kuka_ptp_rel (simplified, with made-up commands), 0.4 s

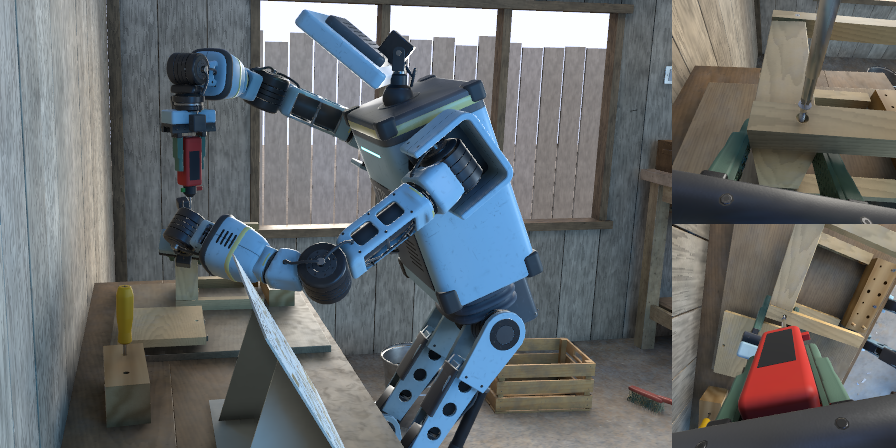R joints 135 5 -96 59 -68 98 -66, 560 -22 1148, 0 0 -100, -86 -50 0, 42. L joints 73 14 -43 73 91 -70 -68, 569 -29 935, -3 -87 -50, -98 12 -14, 53. Torso joints 440. Base. Camera 626 1808 1405, -21 -96 -21, -98 21 2

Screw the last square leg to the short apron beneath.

R: PTP_REL {A1 -0.13, A2 0.05, A3 -0.04, A4 0.15, A5 -0.07, A6 -0.14, A7 0.07}
R: GRIP(29.6)
L: GRIP(47.8)
